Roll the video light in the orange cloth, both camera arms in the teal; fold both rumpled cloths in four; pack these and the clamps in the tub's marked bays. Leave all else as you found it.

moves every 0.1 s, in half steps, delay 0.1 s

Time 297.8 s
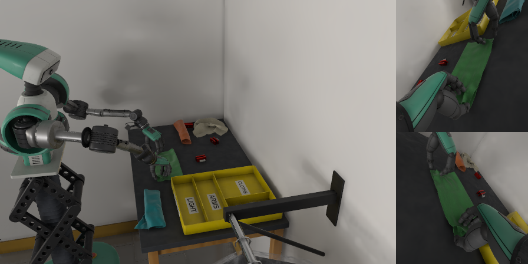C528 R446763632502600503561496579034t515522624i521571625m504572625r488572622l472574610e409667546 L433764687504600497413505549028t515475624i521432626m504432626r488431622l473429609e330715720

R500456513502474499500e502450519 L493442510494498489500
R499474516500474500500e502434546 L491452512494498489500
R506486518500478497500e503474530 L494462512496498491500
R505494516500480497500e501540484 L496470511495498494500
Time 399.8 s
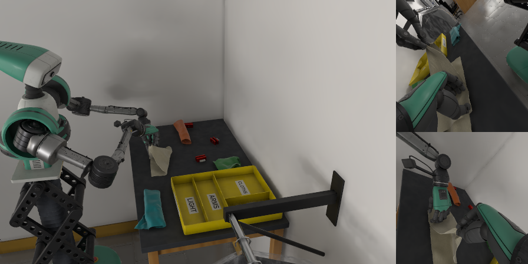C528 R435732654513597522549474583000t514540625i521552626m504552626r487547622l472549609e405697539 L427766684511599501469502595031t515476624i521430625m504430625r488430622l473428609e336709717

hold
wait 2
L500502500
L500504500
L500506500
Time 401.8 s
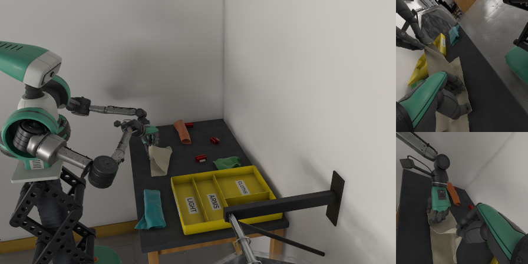C528 R435732654513597522549474583000t514540625i521552626m504552626r487547622l472549609e405697539 L426767684511599502469502595031t515476624i521430625m504430625r488430622l473428609e335709717

hold
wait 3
L500502500
L502504499
L502506499
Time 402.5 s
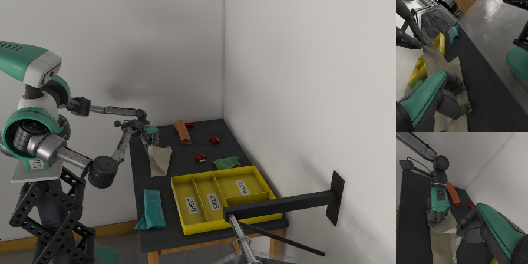C528 R435732654513597522549474583000t514540625i521552626m504552626r487547622l472549609e405697539 L426768684511599502469502595031t515476624i521430625m504430625r488430622l473428609e335709717

L500508500
hold
L498508501500498503500
hold
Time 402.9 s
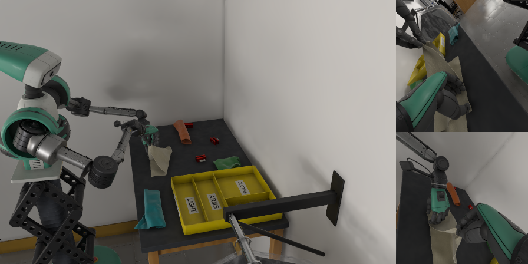C528 R435732654513597522549474583000t514540625i521552626m504552626r487547622l472549609e405697539 L426768683511599502469502595031t515476624i521431625m504430625r488430622l473428609e335709716

L500506500501500502500
hold
Li500499501
hold
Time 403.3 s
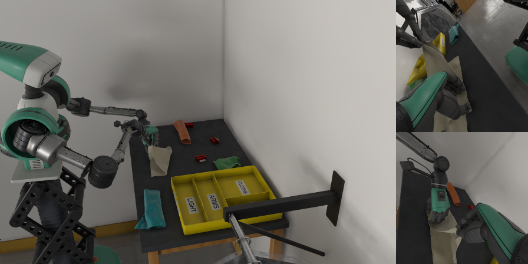C528 R435732654513597522549474583000t514540625i521552626m504552626r487547622l472549609e405697539 L426768683510599502469502595031t515476624i521431625m504430625r488430622l473428609e336709716

hold
L498508501
hold
L498508501500500500500
L498508501497500500500
L498506501497500500500i500498501
L498508501
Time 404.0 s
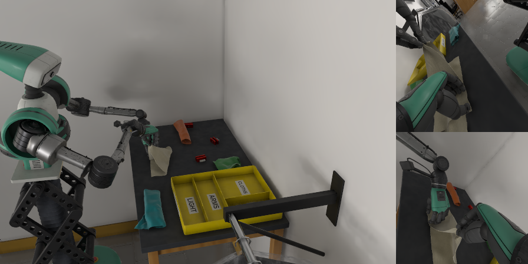C528 R435732654513597522549474583000t514540625i521552626m504552626r487547622l472549609e405697539 L426768683511599500469503595031t515476624i521431625m504430625r488430622l473428609e335709716

Li501498500
Li501497500
hold
L500506500
Li500498500
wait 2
Lr500501500
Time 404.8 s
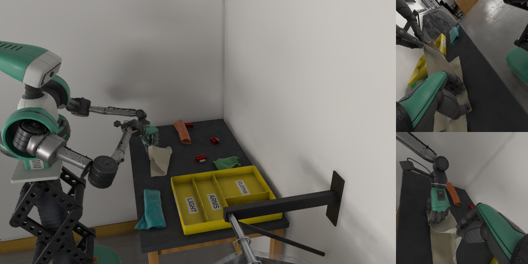C528 R435732654513597522549474583000t514540625i521552626m504552626r487547622l472549609e405697539 L426768684511599500469503595031t515476624i521429625m504430625r488430622l473428609e335709716

Lt500496500i500504500m500505500r500505500l500505500
Li500505500r500505500
Lm500505500r500505500l500505500
L498508501t500496500i500505500m500505500r500505500l500505500
Lt500496500i500505500m500505500r500505500l500505500
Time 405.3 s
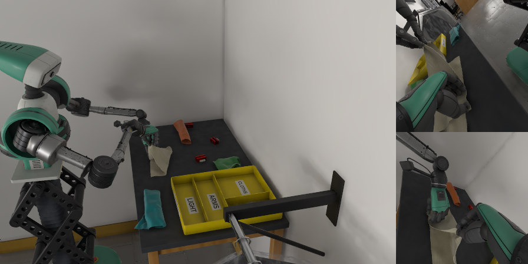C528 R435732654513597522549474583000t514540625i521552626m504552626r487547622l472549609e405697539 L426768684511599500469503595024t515473624i521433625m504435625r488436622l473434609e335709716

Lt500496500i500505500m500505500r500505500l500505500
Lt500495500i500505500m500505500r500505500l500505500
Lt501495500i500505500m500505500r500505500l500505500
Lt501495500i500506500m500505500r500506500l500505500
